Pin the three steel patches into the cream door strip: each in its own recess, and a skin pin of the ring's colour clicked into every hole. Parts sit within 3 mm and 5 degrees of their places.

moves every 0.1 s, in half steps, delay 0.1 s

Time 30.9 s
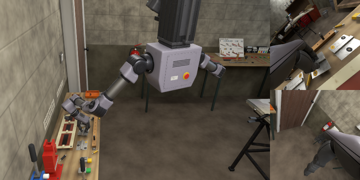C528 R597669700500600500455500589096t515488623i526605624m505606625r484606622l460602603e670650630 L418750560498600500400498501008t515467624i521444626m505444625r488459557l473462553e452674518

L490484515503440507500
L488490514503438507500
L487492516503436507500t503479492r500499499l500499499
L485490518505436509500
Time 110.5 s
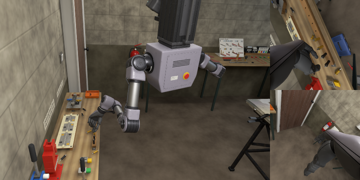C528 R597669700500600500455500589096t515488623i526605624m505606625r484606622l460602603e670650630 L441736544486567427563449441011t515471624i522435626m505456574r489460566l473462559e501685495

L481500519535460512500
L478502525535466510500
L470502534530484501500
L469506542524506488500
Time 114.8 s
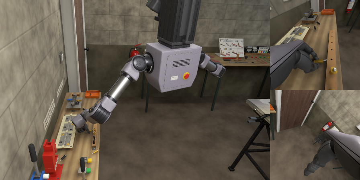C528 R597669700500600500455500589096t515488623i526605624m505606625r484606622l460602603e670650630 L425757566544588517561485422000t515465624i521444625m505456569r489460561l473462555e460663488

L502480498495498503500m500500497r500499497l500499498
L506464501490496509500t501494498i499506498m500500497
L509468506483494517500t502497499i500504499m500499498r500499499
L513482508478492523500t502496499i500505499m500499500l500499500
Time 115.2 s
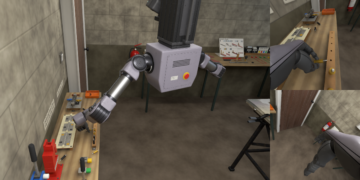C528 R597669700500600500455500589096t515488623i526605624m505606625r484606622l460602603e670650630 L425754565541590514563483424000t514465624i521444625m505456565r488459557l473462553e460660485

L515490508475490526500t501494499i499506498m500500501r500499501
L516490511468488533500t501493498i500507497r500499500l500499500
L518488513461486540500t501492498i499508497m500500499l500499499
L518486515458484546500r500499499
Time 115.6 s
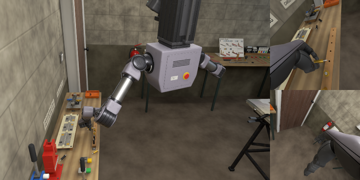C528 R597669700500600500455500589096t515488623i526605624m505606625r484606622l460602603e670650630 L427751566521598497571483432001t515465624i521444625m505456565r488458558l472461553e471668484

L518486515458484546500m500499498
L520488513456484544500r500500499l500500499
L520492513457484540500
L518494513459486540500
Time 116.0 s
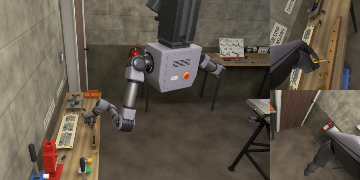C528 R597669700500600500455500589096t515488623i526605624m505606625r484606622l460602603e669650630 L430747568491594468584490447001t514465624i521443625m505455563r488457557l472460552e497688502

L516494511459486540500
L518494511457486542500
L518494515457486542500
L516494515456484544500
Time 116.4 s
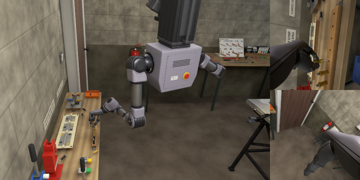C528 R597669700500600500455500589096t515488623i526605624m505606625r484606622l460602603e669650630 L433745569471574440591502459001t514465624i521444625m505455563r488457556l472460551e512694521

L514494512456484544500
L515494510457484542500
L515496510457484542500
L509508510468488533500
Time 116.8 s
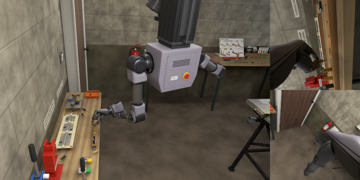C528 R597669700500600500455500589096t515488623i526605624m505606625r484606622l460602603e669650630 L436742571461539416592520467001t514465624i521444625m505455563r488457556l472460551e513696538

L505522505480492521500
L502520498491496509500
hold
Lt502494498i499507497
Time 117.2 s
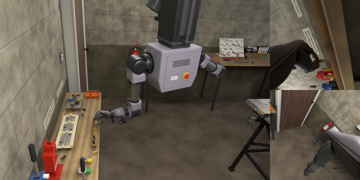C528 R597669700500600500455500589096t515488623i526605624m505606625r484606622l460602603e670650630 L438744573461517409589531468001t514465624i521444625m505455563r488457556l472460551e506695549

L500502500t502497499i499504499m500501501
Lm500501502r500501502l500501502
Lm500501503r500501503
Lm500500503l500501503
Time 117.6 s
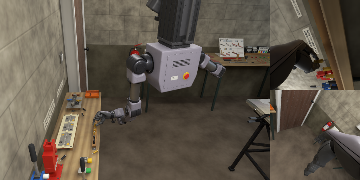C528 R597669700500600500455500589096t515488623i526605624m505606625r484606622l460602603e670650630 L438744572462517409590531468001t515466624i521443626m505456564r488458557l472460551e506695550

hold
hold
L500504500498500498500
L500506500499500496500
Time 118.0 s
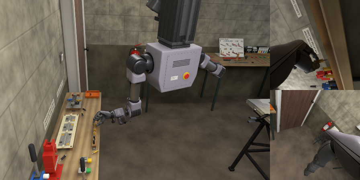C528 R597669700500600500455500589096t515488623i526605624m505606625r484606622l460602603e670650630 L438744572462517409590531468001t515466624i521443626m505456567r488458559l473461554e506695550

L500508500
L500508500
hold
hold
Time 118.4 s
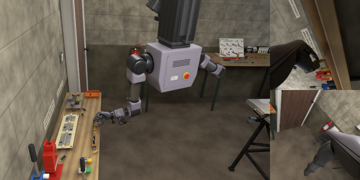C528 R597669700500600500455500589096t515488623i526605624m505606625r484606622l460602603e670650630 L438746572462517409590529468001t515466624i521443626m505456567r488458559l473461554e506695550

hold
L498502500
L500506500
L500506500
L500508500
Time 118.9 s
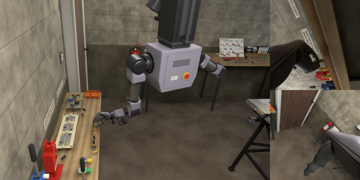C528 R597669700500600500455500589096t515488623i526605624m505606625r484606622l460602603e670650630 L438747572462517409590529468001t515466624i521443626m505456567r488458559l473461554e506695551

L500508500
L500508500
L500506500
L500504500
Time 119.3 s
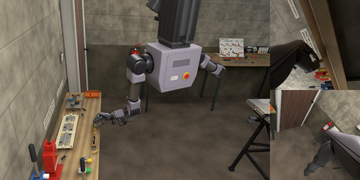C528 R597669700500600500455500589096t515488623i526605624m505606625r484606622l460602603e670650630 L438749572462517409590529468001t515466624i521443626m505456567r488458559l473461554e505695552

hold
hold
L500502500t500497500i500503499m500501501r500500501
L500504500t500499500i500501500m500500501
Lt500500499i500499500m500499500r500500499
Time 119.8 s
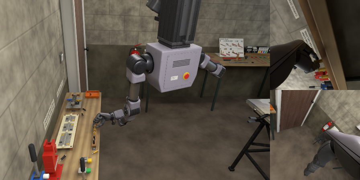C528 R597669700500600500455500589096t515488623i526605624m505606625r484606622l460602603e670650630 L438749572462517409590529468001t515466624i521443626m505456567r488458559l473461554e505695553

Lt501501500m500499499r500500499
Li500499500
L502498502t500501500i500499500
L507494517t500502500i500498500
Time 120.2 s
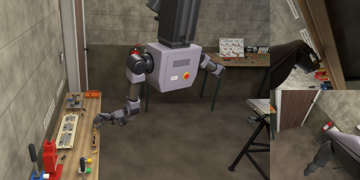C528 R597669700500600500455500589096t515488623i526605624m505606625r484606622l460602603e670650630 L438749572462517409590529468004t515467624i521442626m505455567r488458559l473461554e504695553

L513486532t500505500i501494500m500501502r500500502l500500501
L507468530m500501504r500501504l500501503
L497456518506498499500t500502500m500501505r500501505l500501504
L478466525524490500500m500500505r500501504
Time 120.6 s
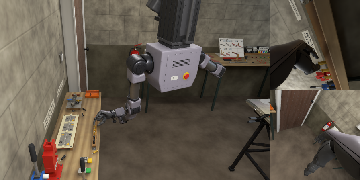C528 R597669700500600500455500589096t515488623i526605624m505606625r484606622l460602603e670650630 L440747577462517409590529468009t515470624i522438626m505456568r488458560l473461555e506694555

L460482544542482501500r500501503l500500502
L451492555551478500500m500500502
L451500553553478498500r500500501
L451502553555478499500
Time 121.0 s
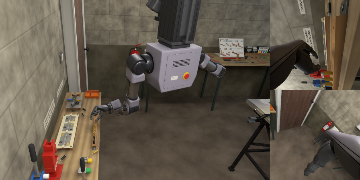C528 R597669700500600500455500589096t515488623i526605624m505606625r484606622l460602603e670650630 L433742586473542414593535488011t515471624i522435626m505456574r489460565l473462559e502693560

L451500553555478499500
L456500548549480500500
L458502544547480499500
L458504544549480500500
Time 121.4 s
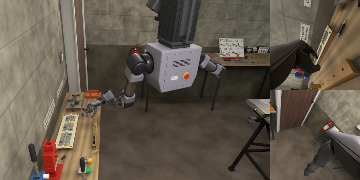C528 R597669700500600500455500589096t515488623i526605624m505606625r484606622l460602603e670650630 L423743598486574434593533517010t515471624i522435626m505456574r489460566l473462559e493689569

L454504547551480500500
L452504549555478501500
L454504549555478499500
L454506547553478498500
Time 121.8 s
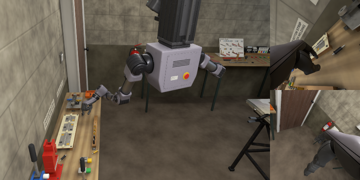C528 R597669700500600500455500589096t515488623i526605624m505606625r484606622l460602603e670650630 L413745609494593465588521543010t515471624i522435626m505456574r489460566l473462559e485685573

L454508545551480500500
L468516533538486500500
L481524519524490500500
L493516507
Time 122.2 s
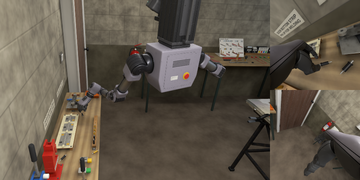C528 R597669700500600500455500589096t515488623i526605624m505606625r484606622l460602603e670650630 L404748620498600500580502559010t515471624i522435626m505456574r489460566l473462559e478682575

L498506502
L500500500502500500500
hold
hold
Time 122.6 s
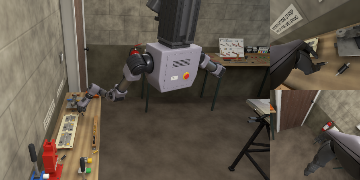C528 R597669700500600500455500589096t515488623i526605624m505606625r484606622l460602603e670650630 L403750621498600505579499561010t515471624i522435626m505456574r489460566l473462559e477682575

hold
L500520500t500499500i500502499
L500538500t500498500i500505499
L500536500t500493499i499509498m500500498r500500498l500500498
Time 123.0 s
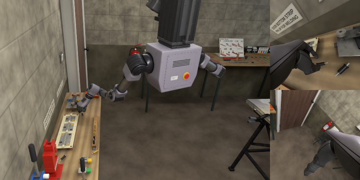C528 R597669700500600500455500589096t515488623i526605624m505606625r484606622l460602603e670650630 L403752621498600505579499561010t515471624i522436626m505456574r489460566l473462559e477681575

L500526500t499500500i500499500m500500501r500500501l500500501
Lt499501501i500497501m500500501r500500501l500500501
Lr500500501
Lt500502501i500498501
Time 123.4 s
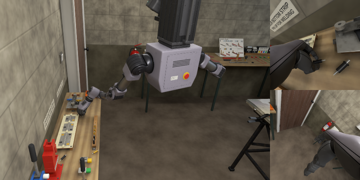C528 R597669700500600500455500589096t515488623i526605624m505606625r484606622l460602603e670650630 L403757621498600505579499561004t515468624i522440625m505457574r489460566l473462559e476680578

L502504498i500498500
Lt500498500i500501500
Lt500495500i499505500
Li499504500
L502504498498500500500t500494500i499506500
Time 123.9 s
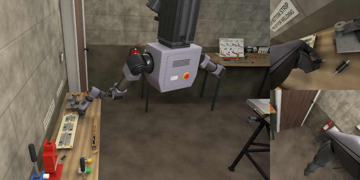C528 R597669700500600500455500589096t515488623i526605624m505606625r484606622l460602603e670650630 L403757621497600505579499561003t514467625i522441626m505456574r489460566l473462560e476680578

Lt501493500i500505500
Lt501496499i500502499
Lt502493498i500505498m500500499r500500499l500500499
Lt502488496i499509496m500500497r500500497l500500497
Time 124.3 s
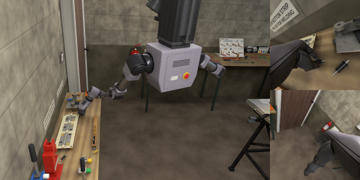C528 R597669700500600500455500589096t515488623i526605624m505606625r484606622l460602603e670650630 L403757621498600505579499561001t514466626i521443626m505456574r489460566l473462560e476680578

hold
Li499509497m500500497r500500497l500500498
Lm500500497r500500497l500500498
Lm500500497r500500497l500500498
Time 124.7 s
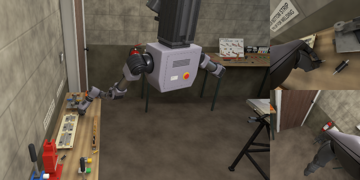C528 R597669700500600500455500589096t515488623i526605624m505606625r484606622l460602603e670650630 L403757621498600505579499561000t514465625i521444626m505456571r489460563l473462557e476680578

Lm500500497r500500497l500500498
L501502496
L505484493494504501500m500500497r500499497l500499498
L512466488485508504500
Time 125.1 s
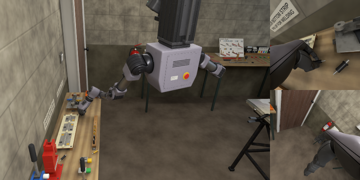C528 R597669700500600500455500589096t515488623i526605624m505606625r484606622l460602603e670650630 L403757621498600504579500561000t514464625i521444626m505456567r489460559l473462554e476680578

L526468478468518509500m500500497r500499498l500499498
L538480468453528513500
L547488459445532513500m500499498r500499499l500499498
L548490457443532513500
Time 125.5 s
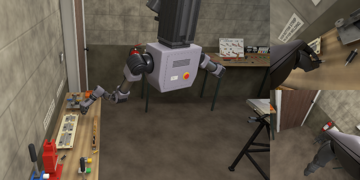C528 R597669700500600500455500589096t515488623i526605624m505606625r484606622l460602603e670650630 L409750614489597479587520545000t514464625i521444626m505456564r488459557l472461552e482684574

L546490457443532513500
L545492459445532515500
L545494461449530514500
L543494460451530512500
